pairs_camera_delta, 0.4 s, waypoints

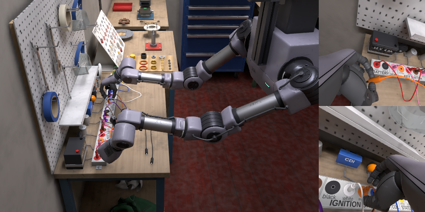R -266 -50 1733, -6 83 55, -93 -25 26, 30, tips 15 23 124, 22 66 125, 5 69 126, -11 40 67, -27 37 59. L -187 167 1327, 15 9 98, 83 -55 -7, 1, tips 15 -34 108, 22 -56 109, 5 -45 63, -12 -43 56, -28 -40 51. Base. Camera 1000, 0 -83 -56

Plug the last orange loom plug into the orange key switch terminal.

R: position x=+6 y=-5 z=-61 rotation rx=-4.9 ry=-6.3 rz=-4.1 grip=-5 thumb thumb_x=+0 thumb_y=+4 thumb_z=+1 index index_x=+0 index_y=-1 index_z=+0 middle middle_x=+0 middle_y=-3 middle_z=+0 ring ring_x=+0 ring_y=+0 ring_z=-1 little little_x=+0 little_y=+0 little_z=+0 | L: position x=+0 y=+0 z=+0 rotation rx=+0.1 ry=+0.0 rz=+0.0 grip=-1 thumb thumb_x=+2 thumb_y=-6 thumb_z=-3 index index_x=+0 index_y=+5 index_z=-3 middle middle_x=+0 middle_y=+1 middle_z=+1 ring ring_x=+0 ring_y=+0 ring_z=+0 little little_x=+0 little_y=+0 little_z=+0 | base forward=+0 left=+0 turn_left=+0.0
